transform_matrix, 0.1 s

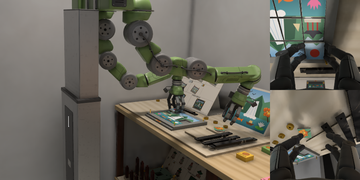R 570 -292 95, -29 24 -93, -63 -78 0, 61, tips 19 -39 147, 18 38 147, -18 39 146, -18 -39 146. L 511 88 49, 0 0 -100, 2 100 0, 50, tips 19 31 147, 18 -35 146, -18 -33 146, -18 33 146. Base. Camera -560 -1414 581, 45 86 -22, 89 -46 3
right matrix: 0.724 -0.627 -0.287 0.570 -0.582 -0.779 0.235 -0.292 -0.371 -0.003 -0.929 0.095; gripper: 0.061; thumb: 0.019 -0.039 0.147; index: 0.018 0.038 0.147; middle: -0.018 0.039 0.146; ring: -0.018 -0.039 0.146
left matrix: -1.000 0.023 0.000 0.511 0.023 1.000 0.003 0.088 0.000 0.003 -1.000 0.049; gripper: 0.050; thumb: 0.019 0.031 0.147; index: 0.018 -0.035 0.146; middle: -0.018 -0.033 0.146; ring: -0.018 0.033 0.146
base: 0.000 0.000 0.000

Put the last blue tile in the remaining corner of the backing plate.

right matrix: 0.724 -0.627 -0.287 0.569 -0.582 -0.779 0.236 -0.291 -0.372 -0.003 -0.928 0.096; index: 0.018 0.039 0.147
left matrix: -1.000 0.030 0.002 0.511 0.030 1.000 0.002 0.091 -0.002 0.002 -1.000 0.046; gripper: 0.035; thumb: 0.019 0.021 0.144; index: 0.018 -0.020 0.144; middle: -0.018 -0.019 0.144; ring: -0.018 0.020 0.144
